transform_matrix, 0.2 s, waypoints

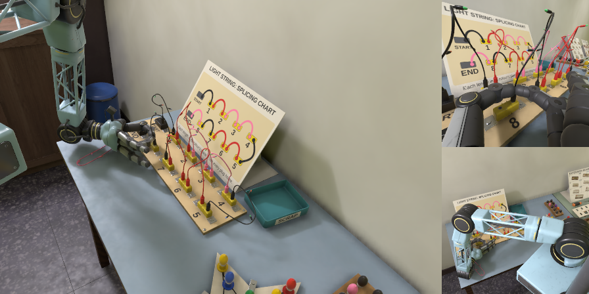R 669 63 71, 47 -88 -1, -88 -47 -1, 0, tips 0 -12 160, 30 106 171, 0 8 162, -30 106 171. Base. Camera -15 -559 751, 70 36 -61, 52 -85 9
matrix: 0.001 -0.883 0.470 0.669 -0.016 -0.470 -0.882 0.063 1.000 -0.007 -0.014 0.071; gripper: 0.000; thumb: 0.000 -0.012 0.160; index: 0.030 0.106 0.171; middle: 0.000 0.008 0.162; ring: -0.030 0.106 0.171
base: 0.000 0.000 0.000

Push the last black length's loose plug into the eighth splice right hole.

matrix: 0.003 -0.882 0.470 0.668 -0.020 -0.470 -0.882 0.064 1.000 -0.006 -0.019 0.071; thumb: 0.000 0.003 0.149; index: 0.030 0.104 0.172; middle: 0.000 -0.015 0.146; ring: -0.030 0.104 0.172
